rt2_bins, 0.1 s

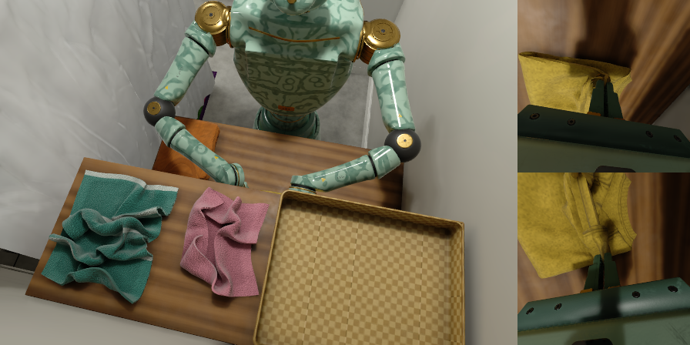R 565 -80 74, 28 20 -94, 96 1 29, 5. L 566 69 74, 28 -10 -95, 96 0 29, 3. Base. Camera 843 47 1202, -36 -9 -93, -17 99 -3

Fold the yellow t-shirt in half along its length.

0 130 128 125 128 128 128 239 129 128 124 128 128 128 255 128 128 128
